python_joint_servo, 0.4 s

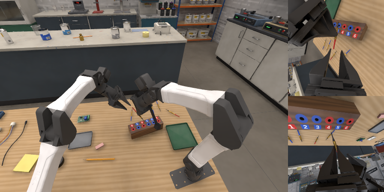R joints 24 -9 118 33 85 1, 368 -143 973, 52 33 -79, -45 89 7, 6. L joints 33 53 34 73 49 44, 411 -90 1002, -13 -69 -71, -12 73 -68, 29. Camera -80 -26 1503, 72 -23 -66, -31 -95 0
right.servo_j([0.427, -0.154, 2.060, 0.574, 1.484, 0.010])
right.gripper.move(0.006)
left.servo_j([0.579, 0.932, 0.587, 1.268, 0.863, 0.776])
left.gripper.move(0.029)

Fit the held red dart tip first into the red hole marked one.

right.servo_j([0.427, -0.154, 2.060, 0.573, 1.484, 0.010])
right.gripper.move(0.001)
left.servo_j([0.643, 0.927, 0.683, 1.138, 0.896, 0.850])
